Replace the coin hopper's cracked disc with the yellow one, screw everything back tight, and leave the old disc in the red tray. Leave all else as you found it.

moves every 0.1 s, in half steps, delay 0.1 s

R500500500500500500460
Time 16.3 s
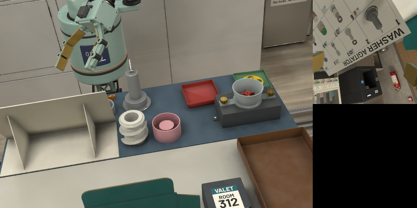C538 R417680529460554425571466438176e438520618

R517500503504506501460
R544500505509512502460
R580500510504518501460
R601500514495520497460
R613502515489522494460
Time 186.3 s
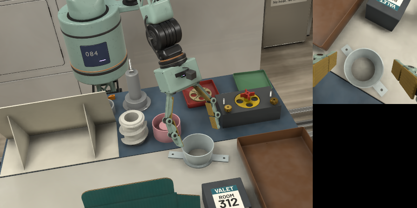C538 R514729497524588459414500450130e463554584

hold
R500518498
R500534498
R500548498
R500544500
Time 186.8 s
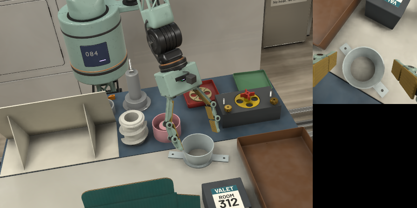C538 R514735497524588460414500450130e465557581

R498544500
R500538500
R500524500
R500512500
hold
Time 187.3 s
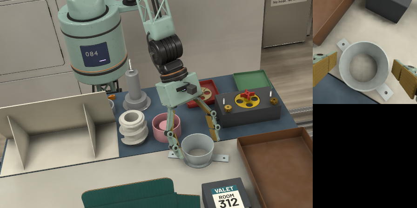C538 R514743497524588459414500450130e467563577

hold
hold
R500500500500500500474
hold
hold
hold
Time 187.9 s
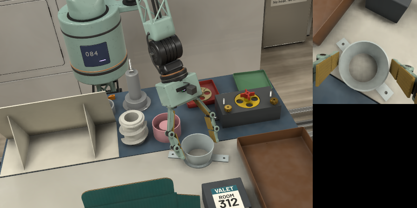C538 R514743497524588459414500450109e467563577

hold
R500500500500500500492
hold
hold
R500474500500500500504
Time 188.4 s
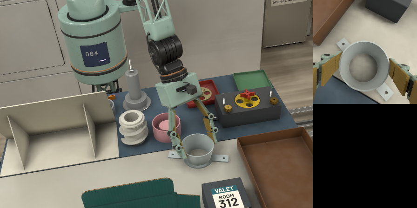C538 R514743497524588459414500450108e467563577

R500442500
R501404504
R508388509
R524394526500496502500
R542410544500492502500
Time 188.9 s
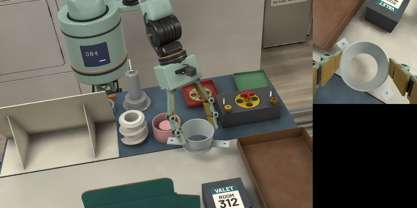C538 R516721499524588460414500449108e462548589

R563446567500488500500
R581474585500484500500
R591494596500482500500
R592500599500482500500
R597500603502484500500
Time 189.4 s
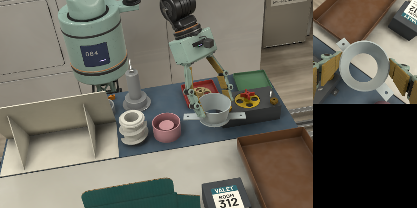C538 R534713518529588463422499438108e469541603

R599500602502484500500
R597500603502482500500
R597500604500482500500
R585502593500484500500
R573508579502488500500
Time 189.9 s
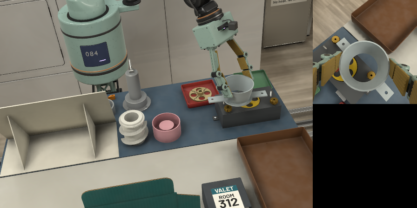C538 R556714541534588467431500427108e480540614

R552522555500492500500
R528534529500496500500
R513528516
R506510507
hold
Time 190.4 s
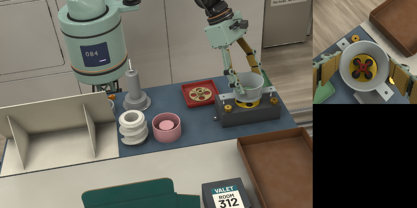C538 R563719549536588469434500425108e486544616

hold
hold
hold
hold
R498498498
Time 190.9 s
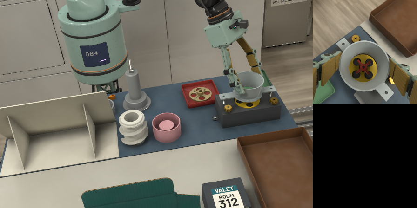C538 R563719549535588469434500425108e486544616

hold
hold
hold
hold
R500502500
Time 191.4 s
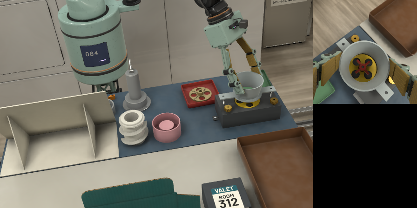C538 R563719549535588469434500425108e486543616

R500504500
R500506498
R502508502
R500510500
R500512500
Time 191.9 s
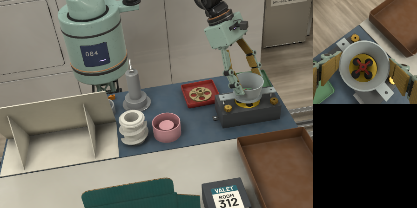C538 R563720548535588469434500425108e487545615

R500510500
R498512498
R500510500
R500510500
R500510500
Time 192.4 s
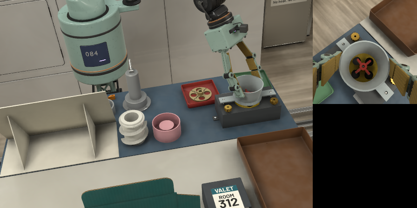C538 R563723549535588469434500425108e489546614

R500510500
R500510500
R500510500
R500510500
R500510500
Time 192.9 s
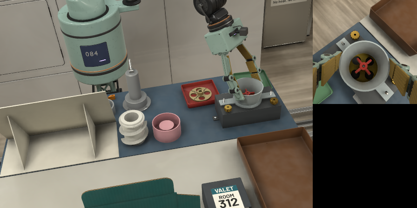C538 R563726548535588469434500425108e490548613

R500508500
hold
hold
R500500500
hold
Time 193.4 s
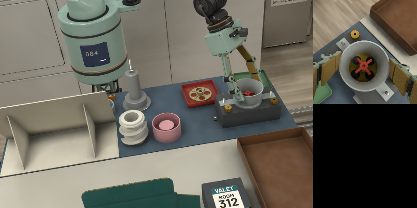C538 R563727549535588469434500425108e490549612

hold
hold
R500500500500500500521
hold
hold
hold
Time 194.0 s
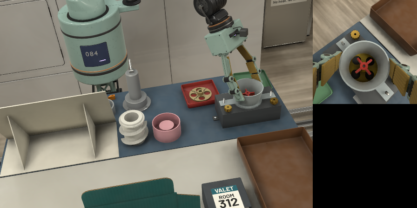C538 R563727549535588469434500425120e490549612

hold
hold
R500492500
R498468500
R496448499500498502500
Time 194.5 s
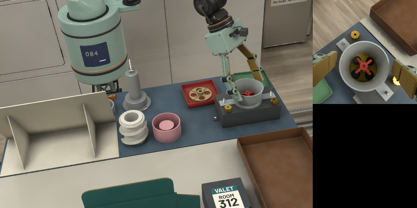C538 R563724549535588469434500425130e489547613

R491442496499492506500
R485454489501484514500
R476472481501472524500
R468488476502462530460
R463504471505456534460
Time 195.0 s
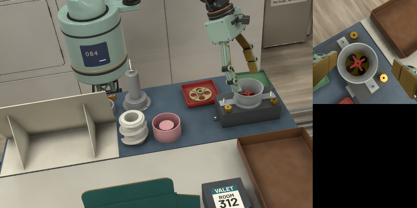C538 R558714545527593475450491414130e483541615

R459508472509452533460
R459512470511450532460
R459512470512450530460
R461510471514452528460
R464510473513456524460
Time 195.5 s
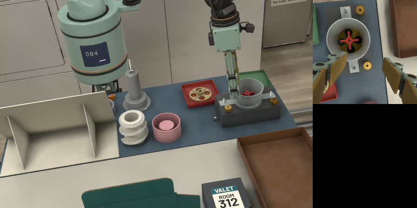C538 R548716538508599493496494400072e483549604

R473508479511466516466
R483506487506478511500
R491502494503490505500
hold
hold
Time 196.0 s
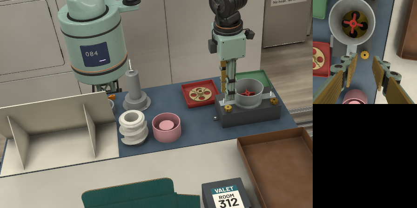C538 R544717535500600501514501401038e484554599

hold
hold
hold
R502500502
hold
hold
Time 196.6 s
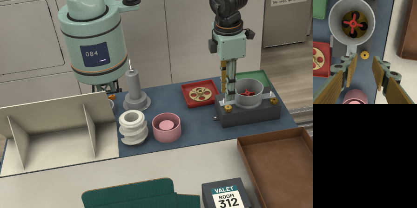C538 R544717535500600500514500401038e484554599

hold
R500520500
R500542502
R502556502
R500554500
R500552500
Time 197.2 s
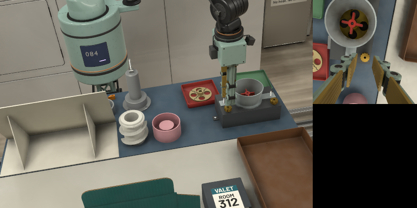C538 R544726536500600501514501401038e487559596

R500546498
R500528502
R500512500
hold
R498502500
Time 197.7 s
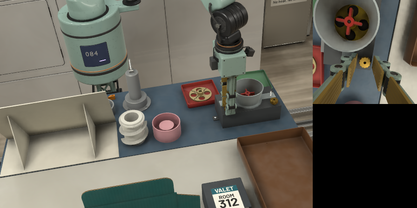C538 R544734535500600501514501401038e489563594

R498502500498500500476
hold
hold
R500502500
hold
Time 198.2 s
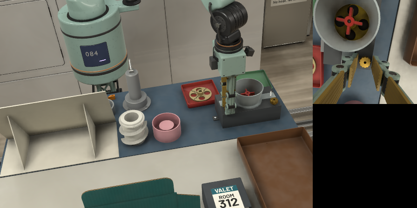C538 R544734535500600500514500401026e490562594

hold
hold
hold
R500478500
R500460502500498500500
R497454507500486500500
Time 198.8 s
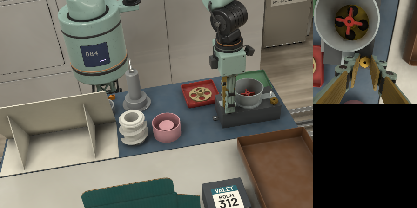C538 R544730536500600499514499401025e488560596

R497472513502472500500
R494488522502454502500
R492494530500440502500
R491502535500432500500
R491504535500434500500
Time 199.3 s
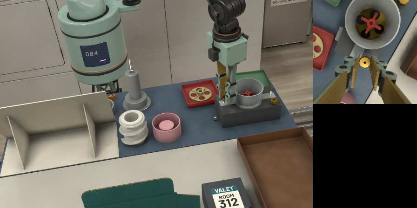C538 R543726542500600499555499416025e487555600

R493502526502448500500
R496500519502464502500
R498500509502480502500
hold
R500500500
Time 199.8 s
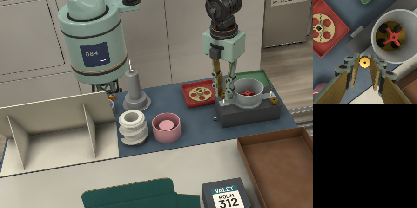C538 R542727546500600500577500436025e487554602

hold
hold
hold
R500502500
R500504500
R500508498
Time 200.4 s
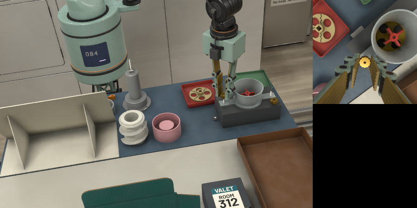C538 R542727546500600500577500436025e487554602

R500510500
R500510500
R500510500
R500512500
R500512500
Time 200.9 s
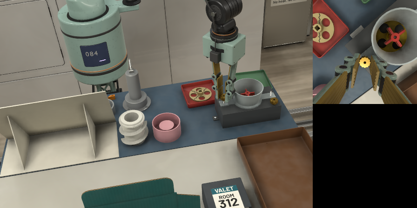C538 R542730546500600501577500436025e488556601

R500512500
R500510500
R500510500
hold
R500500500500500500500
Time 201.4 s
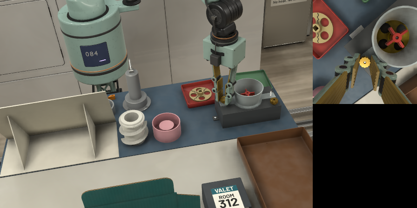C538 R542732546500600501577500436025e489557600

R500500500500500500500
hold
hold
hold
hold
R500500498500506500500
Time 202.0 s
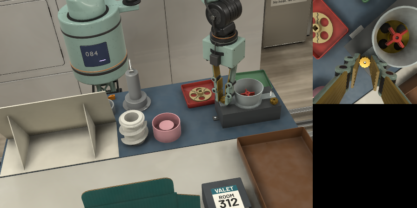C538 R542732546500600501577500436025e489557600

R500500498498534500500
R500500498498564500500
R500500500498580500500
R500500498500584498500
R500500498500584498500
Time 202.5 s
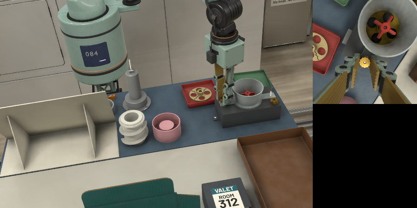C538 R542732546500600500533500406025e489557600

R500500498500584500500
R500500498500584502500
R500500498500584500500
R500500498500584498500
R500500498500576500510
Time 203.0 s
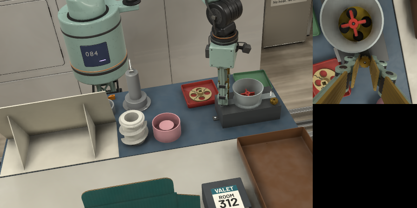C538 R542732546500600500459500409025e488557600

R500500498500540502506
R500500498500494500500
R500500500500452500500
R500500500500428500500
R500500502500416500500
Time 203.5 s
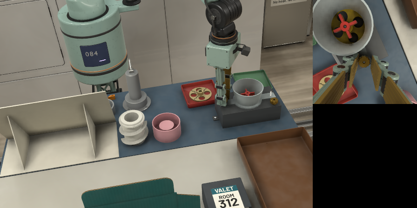C538 R542732545500600500469500405031e489557600

R500500500500414500500
R500500500500414500500
R500500500500416500500
R500500500500416500500
R500500500500416500500
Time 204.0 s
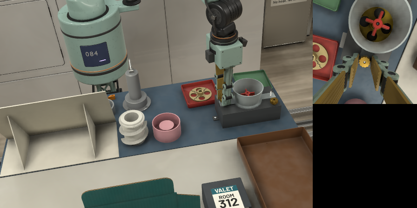C538 R541732546500600500544500410031e489557600

R500500500500416500500
R500500500500436500486
R500500500500480500500
R500500500500526500500
R500500500500560498500
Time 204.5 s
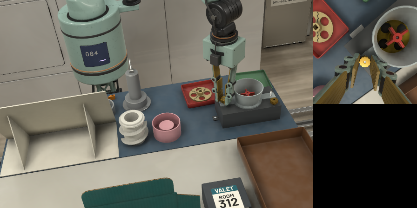C538 R541732546500600500572500431025e489557600

R500500500500578500500
R502500500500586500500
R502500500500586500500
R502500500500584498500
R502500500500584498500
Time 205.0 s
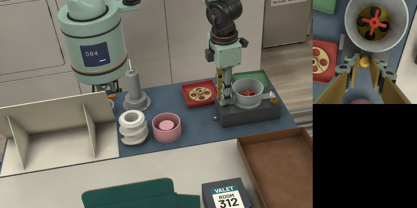C538 R541732546500600500507500400025e489557600

R502500498500584500500
R502500498500584500500
R502500498500580500510
R502500498498548498505
R502500498500502498500
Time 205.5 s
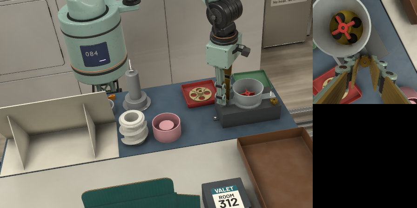C538 R542732545500600500443500418034e489557600

R500500502500460500500
R500500500500432500500
R500500500500418500500
R498500500500414500500
R500500500500414500500
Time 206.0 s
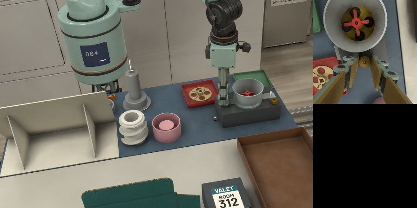C538 R541732546500600500497500400031e489557600

R500500500500416500500
R500500500500416500500
R500500500500416500500
R500500500500416500500
R500500500500430500486
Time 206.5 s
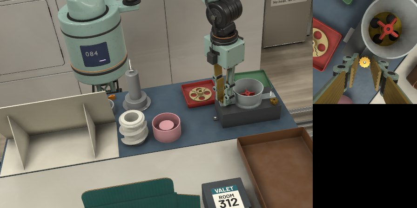C538 R542732546500600500567500425030e489557600

R500500500500470500500
R500500500500514500500
R500500500500554498500
R500500500500576500500
R500500500500584500500
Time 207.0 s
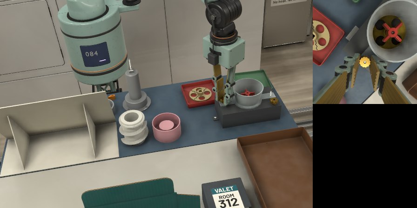C538 R541732546500600500553500415025e489557600

R502500500500586500500
R502500500500584498500
R502500500500584500500
R502500498500584500500
R502500498500584500500
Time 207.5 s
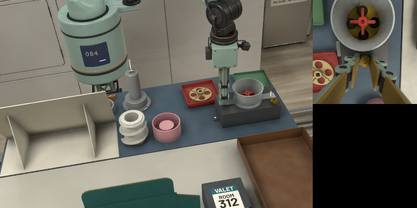C538 R541732546499600500479500402025e489557600

R502500498500584498500
R502500498500564498500
R502500498500530498500
hold
hold
